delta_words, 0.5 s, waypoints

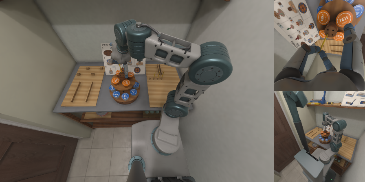R -109 378 467, -29 84 46, -86 -1 -51, 1, tips 0 -9 157, 103 0 154, 0 12 157, -112 0 148. Base. Camera 730, 0 84 54, 100 0 0

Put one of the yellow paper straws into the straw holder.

R down 6 near 1 tipaway 0 close 1t500505497i500500500m500493497r500500500
